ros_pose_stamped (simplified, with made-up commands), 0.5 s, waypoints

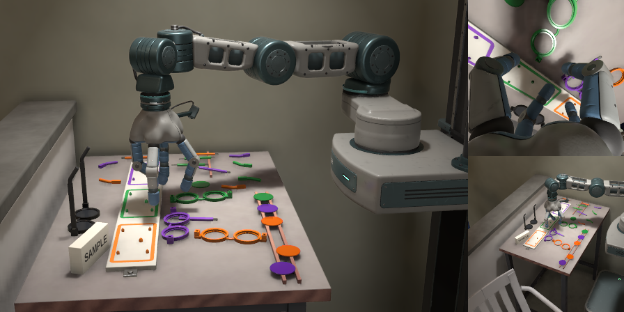R 553 42 58, 0 0 -100, 15 99 0, 130, tips 0 -75 158, 52 0 158, 0 74 158, 8 0 142. Base. Camera 540 1222 494, -11 -94 -31, -99 12 0
pose: {position: {x: 0.5535, y: 0.0419, z: 0.0576}, orientation: {x: -0.074, y: -0.997, z: -0.001, w: 0.002}}
gripper: {position: 0.1297}
thumb: {thumb_x: 0.0000, thumb_y: -0.0745, thumb_z: 0.1576}
index: {index_x: 0.0519, index_y: 0.0000, index_z: 0.1578}
middle: {middle_x: 0.0000, middle_y: 0.0742, middle_z: 0.1575}
ring: {ring_x: 0.0084, ring_y: 0.0000, ring_z: 0.1418}
base: {forward: 0.0000, left: 0.0000, turn_left: 0.000}

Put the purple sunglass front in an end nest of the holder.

pose: {position: {x: 0.5535, y: 0.0419, z: 0.0596}, orientation: {x: -0.076, y: -0.997, z: -0.001, w: 0.002}}
gripper: {position: 0.1424}
thumb: {thumb_x: 0.0000, thumb_y: -0.0825, thumb_z: 0.1576}
index: {index_x: 0.0524, index_y: 0.0000, index_z: 0.1581}
middle: {middle_x: 0.0000, middle_y: 0.0792, middle_z: 0.1575}
ring: {ring_x: 0.0081, ring_y: 0.0000, ring_z: 0.1422}
base: {forward: 0.0005, left: 0.0000, turn_left: 0.000}
